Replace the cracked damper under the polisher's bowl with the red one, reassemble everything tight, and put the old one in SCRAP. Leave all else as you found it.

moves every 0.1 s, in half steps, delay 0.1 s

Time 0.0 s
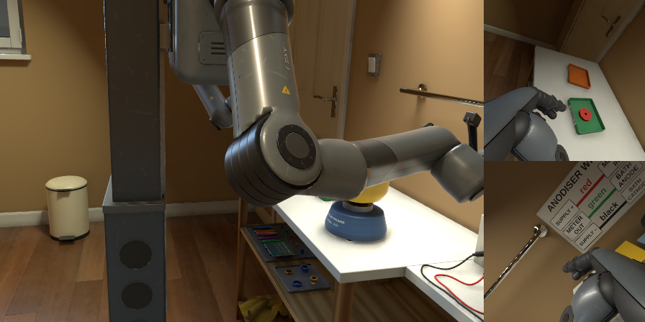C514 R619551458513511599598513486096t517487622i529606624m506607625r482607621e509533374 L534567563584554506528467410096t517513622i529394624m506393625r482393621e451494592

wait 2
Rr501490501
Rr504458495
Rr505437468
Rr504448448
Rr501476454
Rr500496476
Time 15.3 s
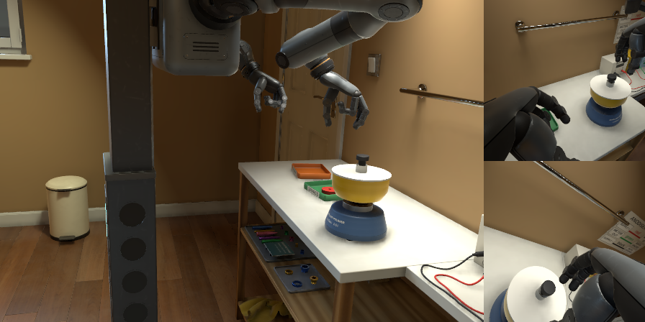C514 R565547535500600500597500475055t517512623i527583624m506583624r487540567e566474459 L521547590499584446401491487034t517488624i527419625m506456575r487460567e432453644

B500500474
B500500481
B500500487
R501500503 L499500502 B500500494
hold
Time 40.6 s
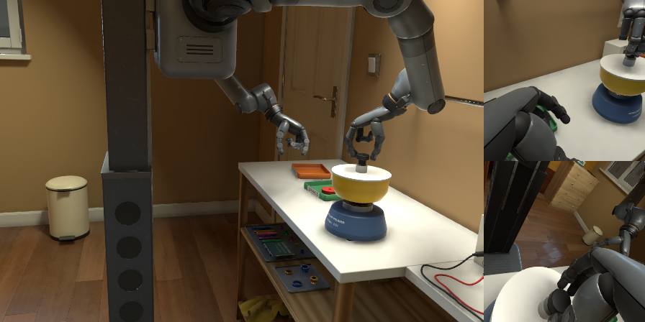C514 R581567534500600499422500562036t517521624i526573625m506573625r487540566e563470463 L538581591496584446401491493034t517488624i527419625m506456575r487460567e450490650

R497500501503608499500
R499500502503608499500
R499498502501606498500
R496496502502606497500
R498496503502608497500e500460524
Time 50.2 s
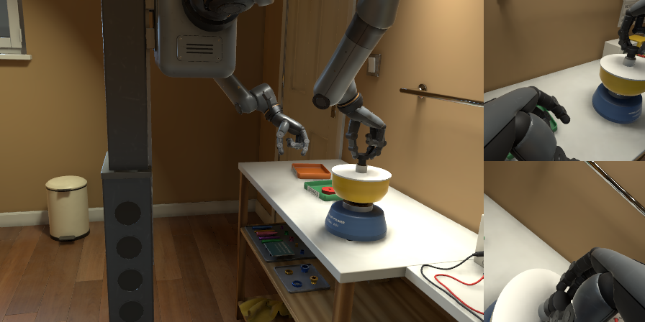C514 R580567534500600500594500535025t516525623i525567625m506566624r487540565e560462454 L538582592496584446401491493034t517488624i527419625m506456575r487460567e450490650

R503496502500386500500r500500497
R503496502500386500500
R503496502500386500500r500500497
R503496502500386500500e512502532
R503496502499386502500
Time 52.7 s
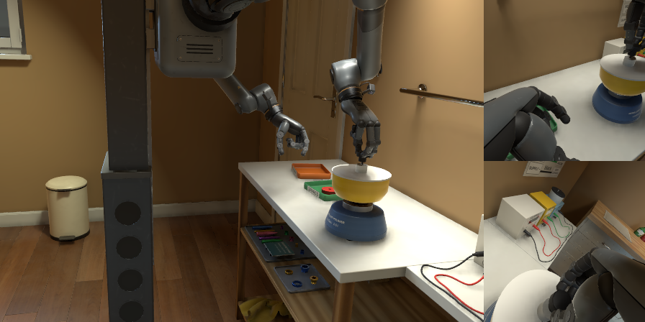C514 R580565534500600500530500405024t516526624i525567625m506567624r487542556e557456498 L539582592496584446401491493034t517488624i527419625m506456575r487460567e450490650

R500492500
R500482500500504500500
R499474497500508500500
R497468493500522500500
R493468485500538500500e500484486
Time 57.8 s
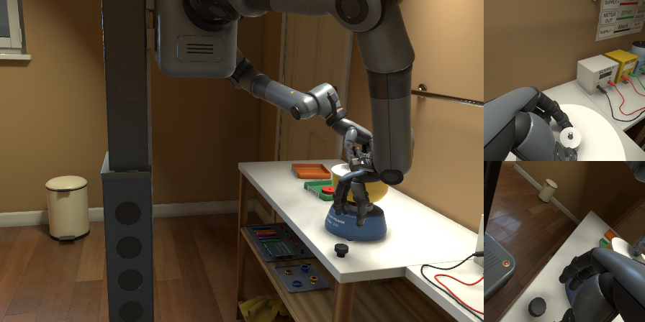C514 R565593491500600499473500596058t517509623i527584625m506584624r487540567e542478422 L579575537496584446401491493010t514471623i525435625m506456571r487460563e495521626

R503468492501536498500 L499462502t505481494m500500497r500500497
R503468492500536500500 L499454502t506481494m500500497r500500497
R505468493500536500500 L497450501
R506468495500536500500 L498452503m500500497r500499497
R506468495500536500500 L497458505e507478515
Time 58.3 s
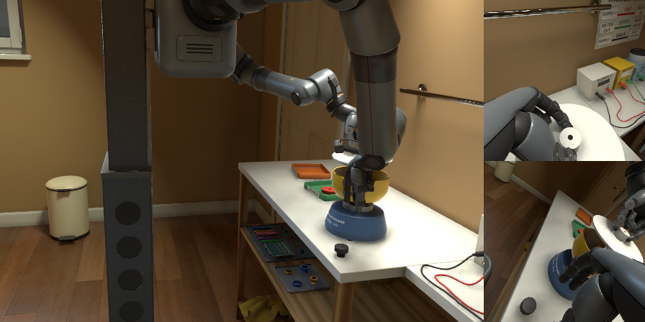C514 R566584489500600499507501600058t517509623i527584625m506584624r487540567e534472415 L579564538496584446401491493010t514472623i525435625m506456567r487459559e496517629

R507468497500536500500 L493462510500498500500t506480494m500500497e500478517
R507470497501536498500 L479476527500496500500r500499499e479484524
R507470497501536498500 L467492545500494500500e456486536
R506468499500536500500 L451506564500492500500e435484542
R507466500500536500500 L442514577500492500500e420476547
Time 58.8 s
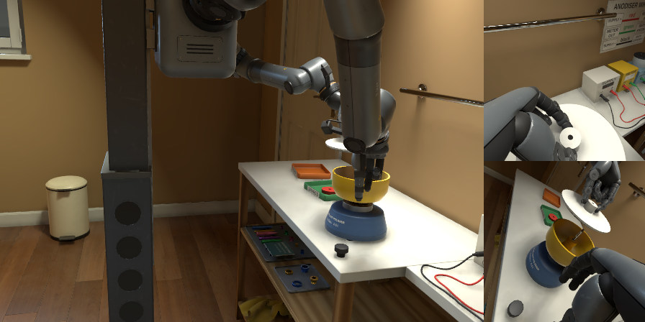C514 R568576488500600500538500592058t517509623i527584625m506584624r487540567e529467411 L574559545498584446401491489010t515472623i525435625m506456564r487458557e492513635

R507468500500536500500 L441520583500494500500e411468545
R506470499500536500500 L442524581500494500500e412464539
R507468497500536500500 L447532573500492500500t507479494m500499499r500499499e420470528
R508468496500536500500 L455546559499492502500e432484514
R508468498500536500500 L469564542500494500500e455510496
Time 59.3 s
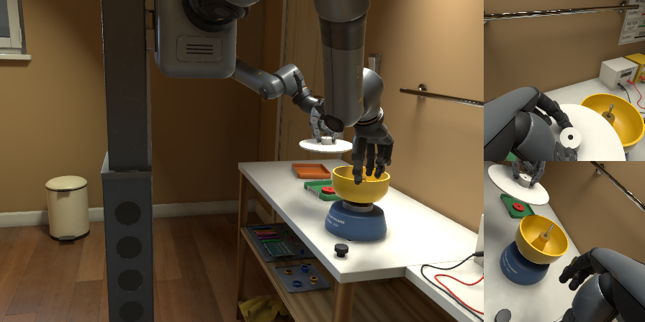C514 R570566487500600500570500571058t517509623i527584625m506584624r487540567e523461409 L557567567502584446402491481011t516472623i525435625m506455563r486457556e465505646

R508470503501536498500 L482582526500494500500e467534485
R510476514501536498500 L490594515500492500500e475552473
R511484530500536500500 L493598510500492500500e478560465
R510492548500536500500 L493600510500492500500
R512498564500536500500 L493598510500492500500
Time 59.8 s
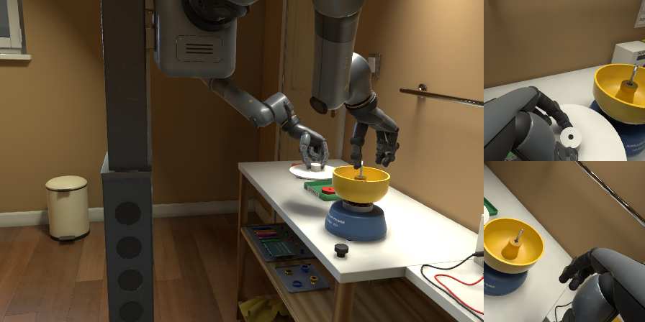C514 R573561492500600500589500546058t517509623i527584625m506584624r487540567e525461410 L554589572505584446403491476011t516472623i525435625m506455563r486457556e459515641

R514502572500536500500 L493594510500494500500
R514502575498534499500 L494586508500496500500
R512502574498534499500 L497570505500496500500
R512502574500536500500 L499554502
R512502574500536500500 L500536500
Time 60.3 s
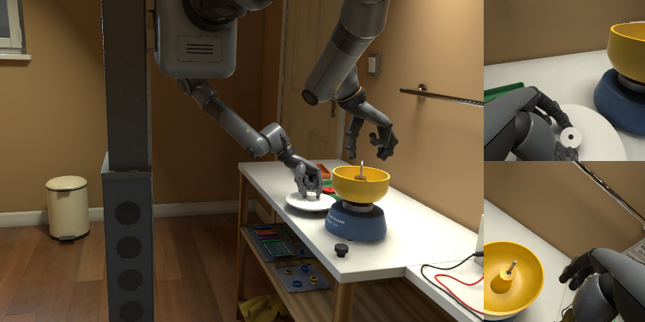C514 R576562511500600500599500514058t517509623i527584625m506584624r487540567e546469426 L552612574508584446404491472011t516472623i525435625m506455563r486457556e455529629

R512502574500536500500 L500522500
R512504571498534499500 L500514500
R511506566498534499500 L500508500
R507510551501532498500e522526574
R503514534501526498500
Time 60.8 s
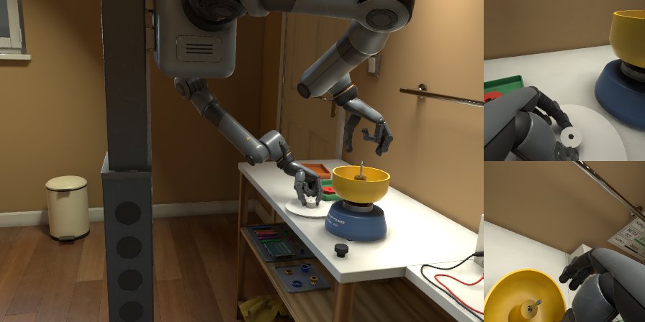C514 R579563531500600500597500477058t517509623i527584625m506584624r487540567e560480453 L553617573508584446404491472011t517472623i525435625m506455563r486457556e455532625

R504512515500518500500
R502510504500512500500
hold
R502502501
hold
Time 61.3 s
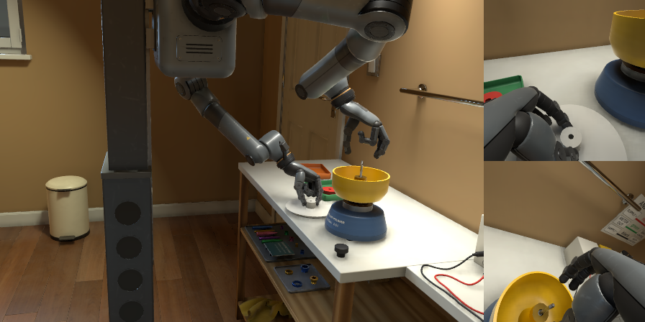C514 R580565534500600500595499468058t517509623i527584625m506584624r487540567e561483458 L553617573508584446404491472011t517472623i525435625m506455563r486457556e455532625

hold
R501512498t500503500i500498499m500497500 L499506502502498501500t504484495i499517494
R501526498t500506500i500496499m500495500 Lt501494499i499506499
R502546501i500495500 Lt500501500i500499500
R502562501t500505500i499495500m500495500 L499504502t500501500i500499500
R502560501t500504500i500495500m500495500e497528512 L499500504t500502500i500498500
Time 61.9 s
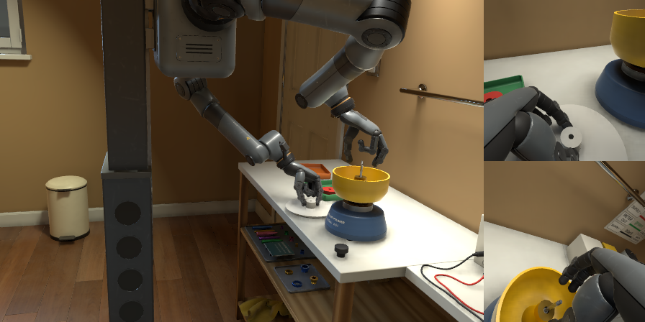C514 R580573534500600500595500468049t517514624i527579625m506579624r487540567e561486459 L553617573508584447405491471013t517474624i525434625m506455563r486457556e455533625

R500550500t500504500i500495500m500495500e498520511 L497490508t500502500i500498500
R500530500t500504500i500495500m500495500 L495476514500502500500t500505500i500495500m500500502r500501502
R498516499t500504500i500496500m500495500 L493462522t500510500i501490500m500501505r500501505
Rt500504500i500496500m500495500 L486448527500506500500t500514500i501486500m500500506r500501505e498448549
Rt500504500i500496500m500495500 L480440530500508500500t500517500i502484500m500500506r500501505e499434558
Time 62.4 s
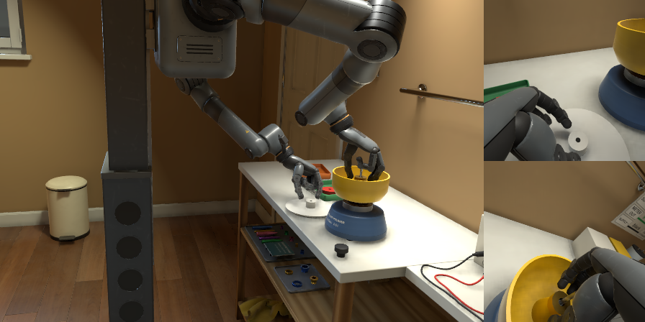C514 R580583534500600500595499468036t517520624i526572624m506571624r487540567e560492462 L551611577507584447404491473025t517481624i526425625m506456567r487458559e454529629

Rt500504500i500496500m500495500 L475434529500512500500t500516500i502485500m500500506r500501505
Rt500504500i500496500m500495500 L471432528500516500500m500501505r500501505
R500500500t500504500i500496500m500495500 L468430529500516500500
R500500500502498501500t500499500i500496500m500495500 L467432526498516499500
R500500500502496501500t500506499i500498500m500498499 L470438526498514499500m500500501
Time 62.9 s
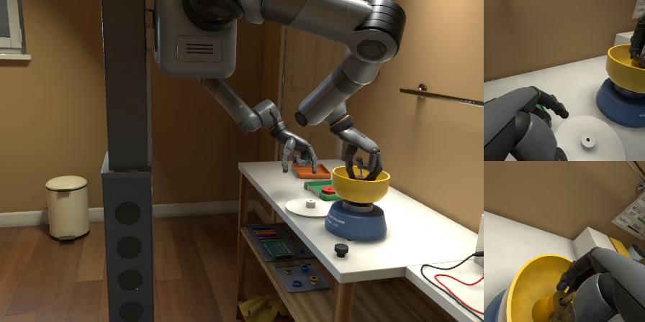C514 R580583534500600500595500468026t517523624i525567625m506565625r487540567e560492462 L543592586501585447402491484051t517500624i528408625m506456574r487459566e453508644

R500500500500494500500t502520495i499492498m500492497r500500498 L474446524499512502500
R497500501500484500500t503533488i499486495m500487493r500500497 L481460516499510502500
R500500500500474500500t504536486i499483494m500484492 L489476509500506500500
R500498500500466500500t503535486i499482494m500482492r500500497 L495488504
R500498500500462500500r500500497e502474479
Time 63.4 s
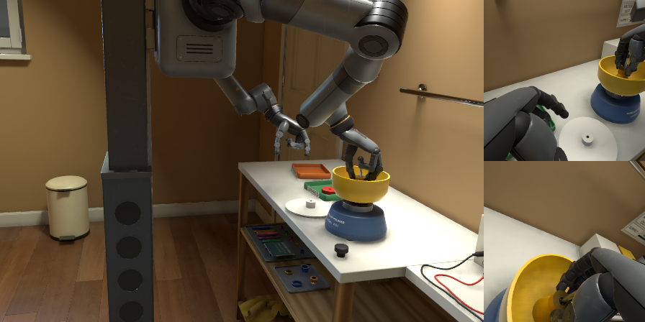C514 R580583534500600500599500483022t517526623i525566624m506564624r487540564e560490459 L538581590496584446401491493051t517500624i528408625m506456575r487459566e452490650

R501498498500462500500r500500497
R501498498500468500500t504535486r500500497
R501500498500482500500
Rr500501497
hold
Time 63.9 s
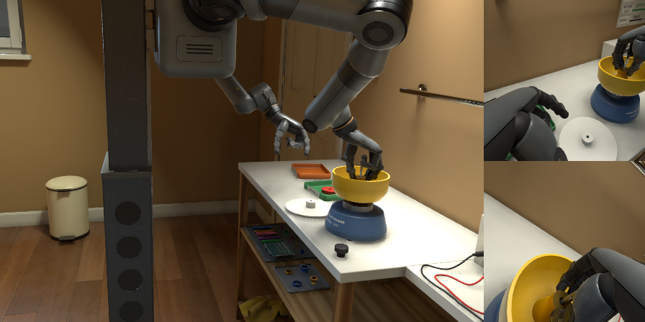C514 R580583534500600500600500510022t517526623i525566624m506564624r487541559e560486454 L538581590496584446401491493051t517500624i528408625m506456575r487459566e452489650

hold
R500498500500480500500r500501498
R502498501500458500500
R502498501500434500500e495464468
R503498499500416500500
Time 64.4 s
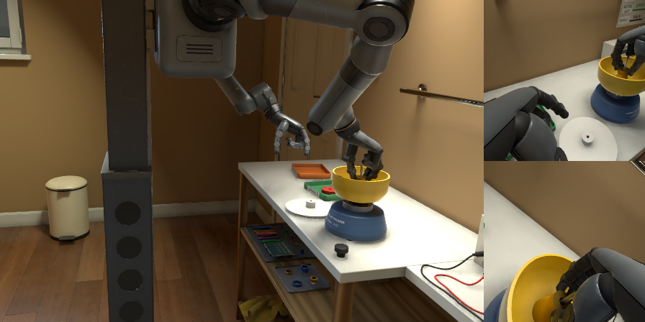C514 R580583534500600500595500530022t516526623i525565624m506564624r486542557e559484452 L538581590496584446401491493051t517500624i528408625m506456575r487459566e452489650

R502496501500402500500e493458468
R502496501500394500500
R502496501500392500500
R502496501500390500500
R502496501500388500500
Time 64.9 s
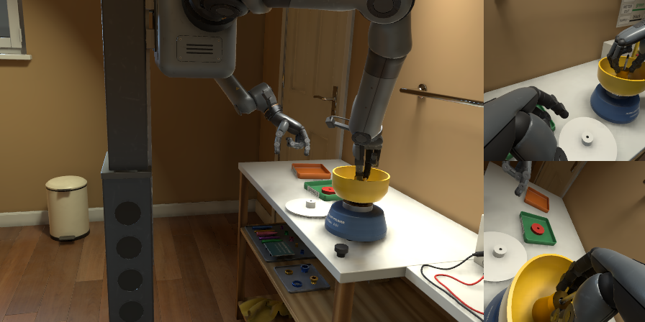C514 R580582534501600500531500595022t516526623i525566625m506564625r486542556e558475446 L538581590496584446401491493051t517500624i528408625m506456575r487459566e452489650

R502496501500388500500
R502496501500390500500e518518563
R502496501499390502500
R502496501499390502500 L500500500
R502496501498390499500
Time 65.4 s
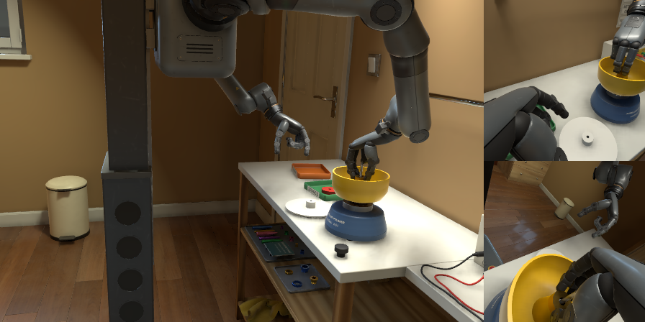C514 R580582534500600500433500574022t516526623i525566625m506564625r486542556e562477460 L538581590496584446401491493051t517500624i528408625m506456575r487459566e452489650

R502496501498392499500 L500500500500502500500
R502496501498390499500
R500498500498390499500
R500496500498390499500e484516574
R500496500498390499500
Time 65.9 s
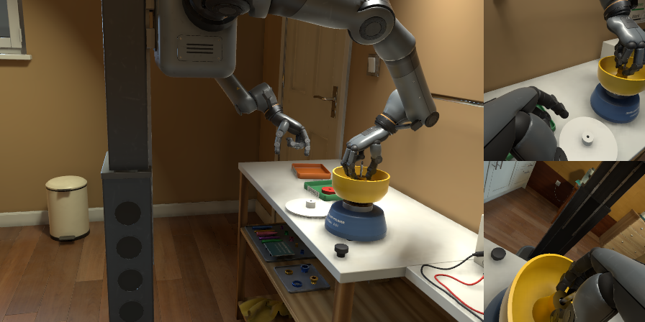C514 R580582534500600500402500481022t516526623i525566625m506564625r486542556e562483485 L538581591496584446401491494051t517500624i528408625m506456575r487459566e452489650

R500498500500392500500 L499498497
R500496500501392498500e493478542
R500496500499390497500
R500496500499390497500
R500496500498394499500t506535486r500501500
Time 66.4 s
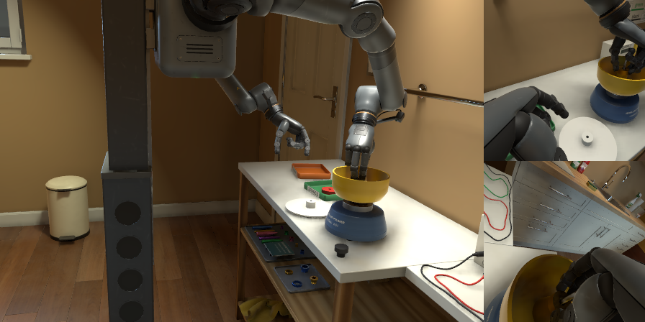C514 R580582534500600500477500403022t516526623i525566625m506564625r486542556e558477499 L538581590496584446401491494051t517500624i528408625m506456575r487459566e452489650

R500496500500410500500
R500496500500430500500
R501496498500460500500 L500500500
hold
hold
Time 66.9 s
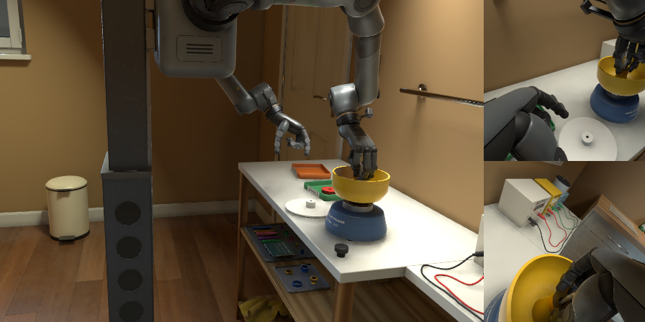C514 R580582533500600500530500405022t518526624i525566625m506564625r486543556e558469502 L538581590496584446401491494051t517500624i528408625m506456575r487459566e452489650

hold
Rt502519495i499491497m500491496
R500498500t500499500i500499500m500499500
R500498500501506498500i500501500m500501500
R500500500501514498500t500499500i500502500m500502500
R500500500500528500500t500499500i500502500m500502500
R500500500499542502500t500498500i500503500m500502500
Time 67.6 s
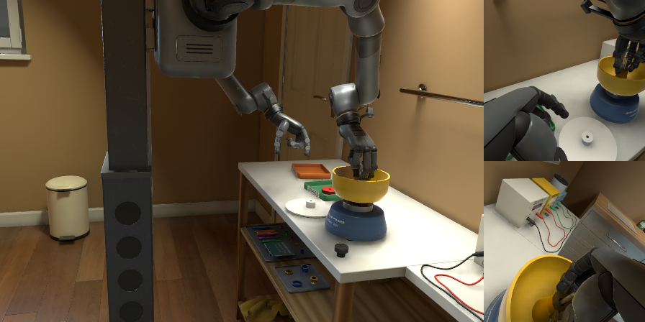C514 R580582533501600500526500403027t517523624i525567625m506566625r486543556e558469502 L538581590496584446401491494051t517500624i528408625m506456575r487459566e452489650

R500502500502564501500t500495500i501506500m500507500r500498504
R500502500502584501500t500497500i500505500r500497506
R500502500500598500500i500503500r500497507
R498502499500604500500r500499506
R498500499502606501500t500501500r500500504
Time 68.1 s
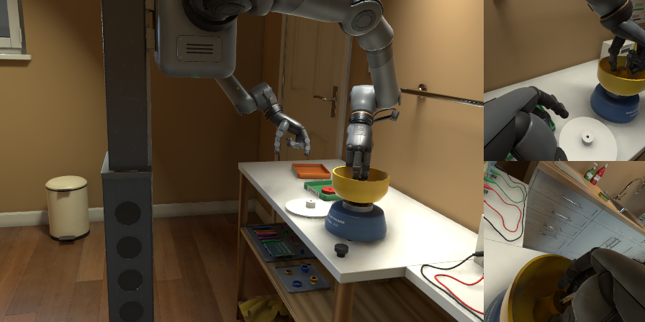C514 R580582534500600500451500413037t517520624i526573625m506573625r487540563e559483497 L538581590496584446401491494051t517500624i528408625m506456575r487459566e452489650

R500500500502606501500
R501500498500606500500r500500501
R501500498500608500500r500500501e513506429
R500500500502608501500
R500500500503608499500
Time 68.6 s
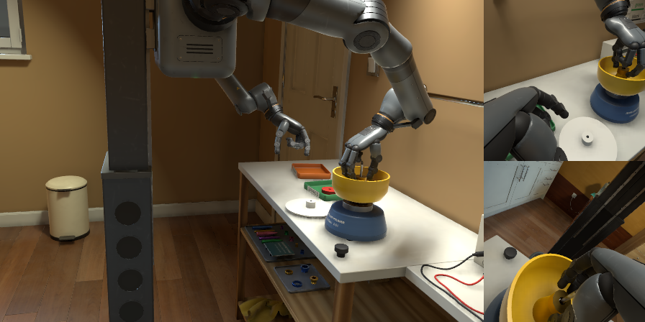C514 R580582534500600499401500485036t517521624i526573625m506574625r487540566e561488484 L538581590496584446401491494051t517500624i528408625m506456575r487459566e452489650

R500500500503606499500
R500498500503606499500e497482398
R498498499503608499500
R497498501503608499500
R497498501503606499500
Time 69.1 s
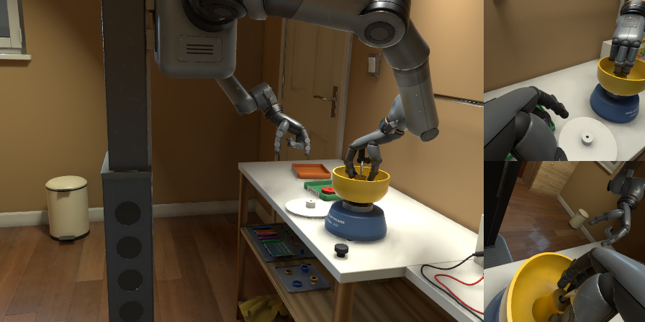C514 R581582534500600499436500577036t517521624i526573625m506574625r487540567e561484458 L538581590496584446401491494051t517500624i528408625m506456575r487459566e452489650

R497498501501606498500
R498498503501606498500
R495498507503606499500
R497498505503608499500e516440545 Le500500500
R499498502501608498500e512474540
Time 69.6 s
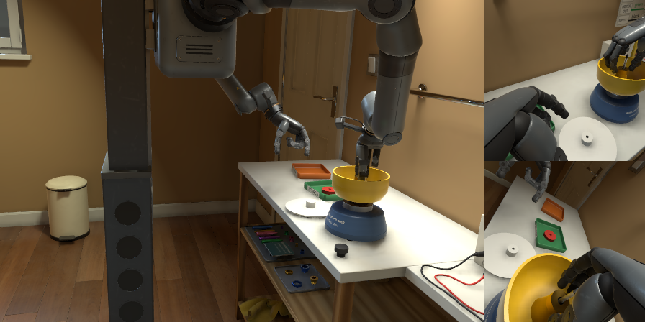C514 R581582534499600501542500591037t517520624i526573625m506574625r487540567e560470452 L538581590496584446401491494051t517500624i528408625m506456575r487459566e452489650

R497500498498606499500e507514525
R495502494496606499500
R495502494496606499500
R496500499497604498500e509538554
R493500503497590498500
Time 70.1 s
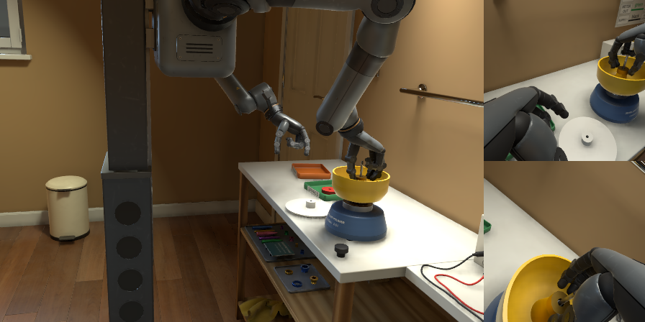C514 R581582533499600501598501521037t517520624i526573625m506574625r487540567e562476458 L538581590496584446401491494051t517500624i528408625m506456575r487459566e452489650

R493498503497570498500
R494496501498538499500
R497498501498512499500
hold
hold
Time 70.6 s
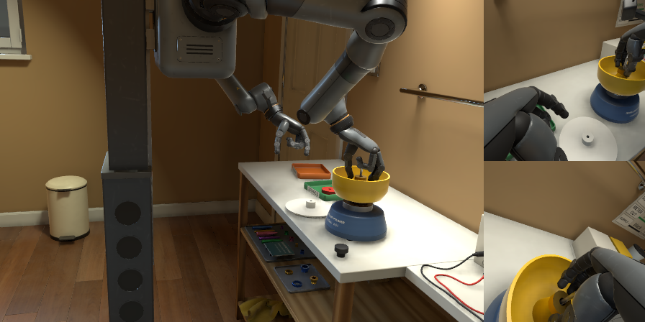C514 R580582534500600501595500468037t517520624i526573625m506574625r487540567e562483467 L538581590496584446401491494051t517500624i528408625m506456575r487459566e452489650

R500498500t500504500i500497500m500496500
R500498500500498500500t500506500i499494500m500494500
R500498500500494500500m500494500e502488501
R500500500500490500500t500502500i499494500m500494500
R500500500500478500500t500500499i499494500m500494500
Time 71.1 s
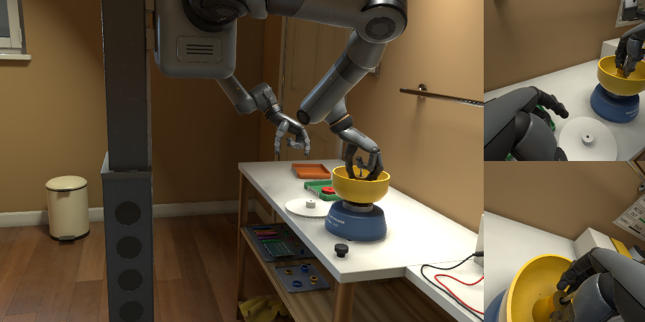C514 R580582534500600500596500471027t517524624i525568625m506568625r487540567e563482467 L538581590496584446401491494051t517500624i528408625m506456575r487459566e452489650

R500498500500462500500i500499499m500494499
R500498500500440500500t500510498i500495499m500496498r500500499e498472467
R500498500500420500500t501521495i499491497m500493496r500500497
R499496502500404500500t501521495
R502496501500396500500t502521494i499490497m500491496r500500497e485478434 Le500500500
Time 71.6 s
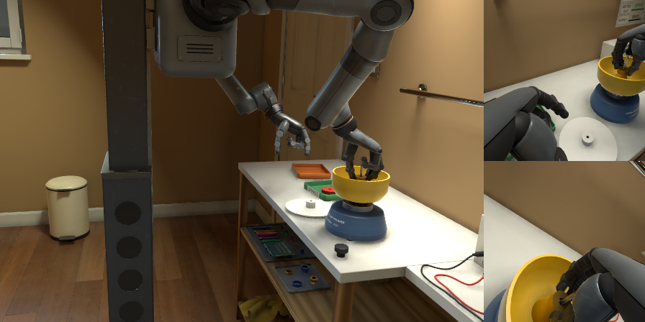C514 R580582534500600500597500524024t517525623i525566625m506565625r487540565e562475457 L538581590496584446401491494051t517500624i528408625m506456575r487459566e452489650

R502496501502392501500t503523493i499489496m500490495r500500497
R503496502502392501500t503525492i499488496m500489495r500500497
R503496502500390500500r500500497
R502494501500390500500r500500497 L499500502
R502494501502390501500e501526506
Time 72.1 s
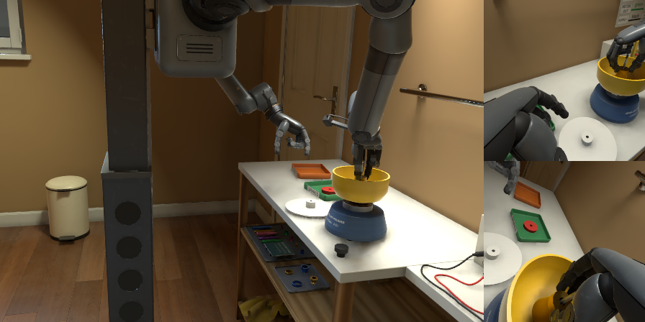C514 R580582534500600499540501592023t517526623i525566624m506565624r487540561e559473448 L538581590496584446401491494051t517500624i528408625m506456575r487459566e452489650

R502496501502392501500r500501498
R502496501500392500500
R501496503500392500500
R501496503500392500500i499487496m500488495r500501499
R501496503499392502500
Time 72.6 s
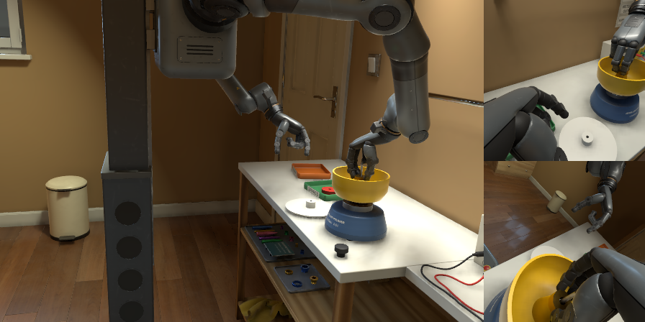C514 R580582534501600500440501580023t517527623i525566624m506565624r487541558e562480458 L538581590496584446401491494051t517500624i528408625m506456575r487459566e452489650

R499496502499392502500
R499496502500392500500
R499496502498392499500
R497496501498392499500
R497496501500392500500e485484579
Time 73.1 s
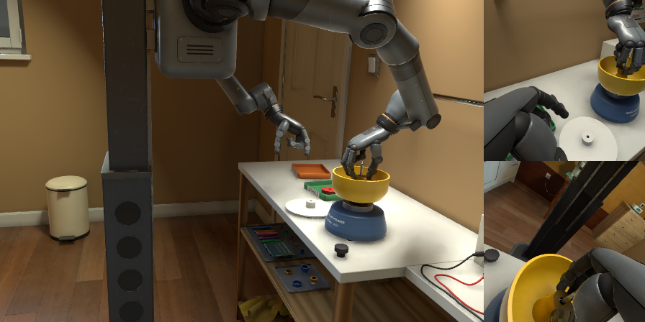C514 R580582534500600500402500480023t517526623i525566624m506565624r487542557e561485488 L538581590496584446401491494051t517500624i528408625m506456575r487459566e452489650

R498496499500392500500
R497496501498392499500
R498496499498392499500e492466529
R498496499500390500500e499466512
R498496499500394500500
